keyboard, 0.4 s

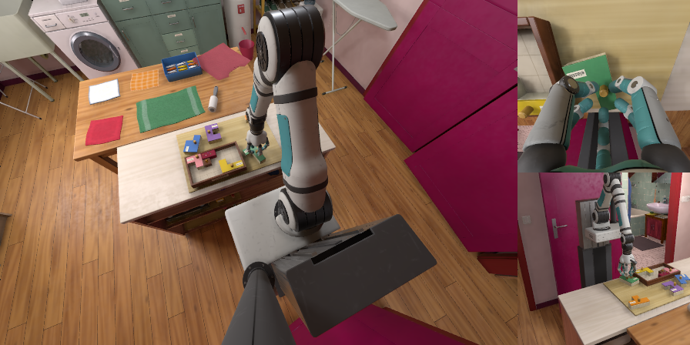R -9 785 519, 0 100 0, 83 0 -56, 37, tips 0 -26 147, 26 -8 146, 16 21 147, -16 22 147, -26 -8 147. Base. Camera 869, 0 90 43, 100 0 0

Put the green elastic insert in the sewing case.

> f21 x29 thumb 0 11 -4 index -14 4 -6 middle -9 -12 -7 ring 9 -11 -6 little 15 4 -7
